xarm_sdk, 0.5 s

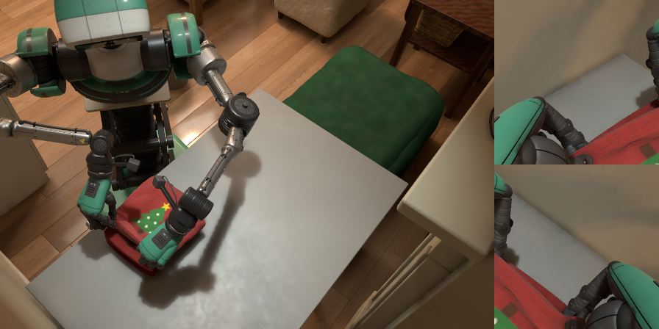R 556 -72 878, 16 17 -97, 77 -64 1, 1, tips 13 38 124, 22 51 126, 3 56 126, -12 45 120, -28 49 110. L 665 19 881, -16 -16 -97, -56 83 -4, 2, tips 19 -36 124, 22 -53 126, 6 -52 126, -12 -48 122, -28 -49 109. Base. Camera 1144 99 1952, -54 17 -83, 23 97 5
right.set_servo_cartesian([555.7, -71.5, 877.6, 179.1, -13.7, 50.5])
right.set_gripper_position(8)
right.move_thumb(13.0, 37.7, 124.0)
right.move_index(22.2, 51.3, 126.0)
right.move_middle(3.4, 55.9, 125.7)
right.move_ring(-12.0, 44.6, 119.8)
right.move_little(-28.0, 49.2, 109.6)
left.set_servo_cartesian([664.6, 19.4, 881.2, -177.7, -12.9, -146.5])
left.set_gripper_position(17)
left.move_thumb(18.8, -35.7, 124.5)
left.move_index(21.7, -53.2, 126.4)
left.move_middle(6.4, -52.1, 125.7)
left.move_ring(-12.3, -47.9, 122.2)
left.move_little(-27.7, -48.7, 109.4)
base.move(0.0, 0.0, 0.0)

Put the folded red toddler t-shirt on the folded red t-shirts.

right.set_servo_cartesian([559.3, -73.6, 877.3, 179.1, -13.7, 50.5])
right.set_gripper_position(0)
right.move_thumb(20.0, 73.5, 106.0)
right.move_index(18.8, 28.1, 114.4)
right.move_middle(4.4, 45.5, 120.7)
right.move_ring(-11.8, 43.8, 119.4)
right.move_little(-27.6, 49.1, 109.5)
left.set_servo_cartesian([666.2, 16.8, 880.4, -178.1, -13.2, -146.4])
left.set_gripper_position(0)
left.move_thumb(20.0, -73.2, 105.4)
left.move_index(18.7, -30.1, 115.3)
left.move_middle(5.3, -41.1, 120.1)
left.move_ring(-12.2, -47.2, 121.9)
left.move_little(-27.5, -49.4, 109.4)
base.move(0.0, -0.1, 0.0)
